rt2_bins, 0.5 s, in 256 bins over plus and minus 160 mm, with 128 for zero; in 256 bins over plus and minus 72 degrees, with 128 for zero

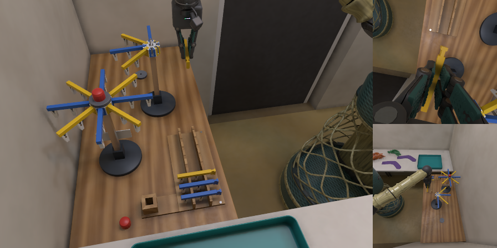R 797 -330 1042, -1 -2 -100, 96 -29 0, 11. Base. Camera 1056 314 1497, -24 -60 -76, -93 37 0

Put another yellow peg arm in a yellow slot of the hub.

0 141 35 153 130 127 73 255 128 128 128
